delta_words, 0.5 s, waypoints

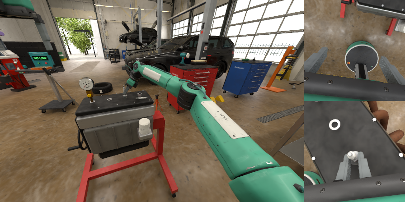R -192 290 678, -57 82 4, 9 1 100, 16. L -400 -1 362, 0 100 0, 95 0 32, 110. Camera 335, 0 47 88, 100 0 0

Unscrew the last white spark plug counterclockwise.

R right 4 away 2 ccw 5 open 21 L right 2 tipaway 0
